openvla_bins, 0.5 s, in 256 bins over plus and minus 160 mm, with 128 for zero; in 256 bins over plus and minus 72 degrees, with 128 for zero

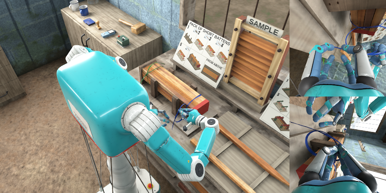R 206 83 1467, -63 -33 71, 31 -94 -16, 0, tips 0 -3 123, 6 0 128, 0 4 127, -7 0 125. L 126 145 1538, 88 36 30, 37 -93 3, 29, tips 0 21 123, 21 0 123, 0 -21 123, -21 0 123. Base. Camera 2093, -6 -70 -71

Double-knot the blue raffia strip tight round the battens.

128 128 128 128 128 128 0 128 128 128 128 128 128 128 128 128 128 128 128 147 141 129 128 128 128 62 128 128 128 128 128 128 128 128 128 128 128 128 128 128 128
